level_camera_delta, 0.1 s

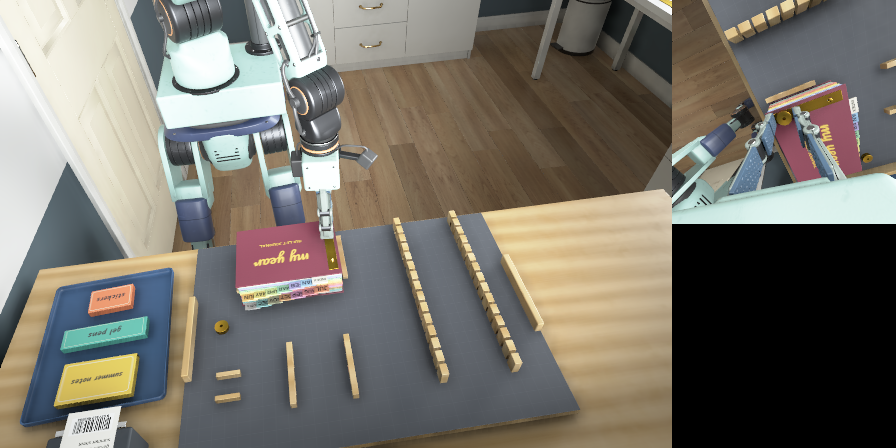R -49 643 625, 0 100 0, 3 0 -100, 32. Base. Camera 745, -3 72 69, 100 5 0

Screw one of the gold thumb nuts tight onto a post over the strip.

R500500500500501500504
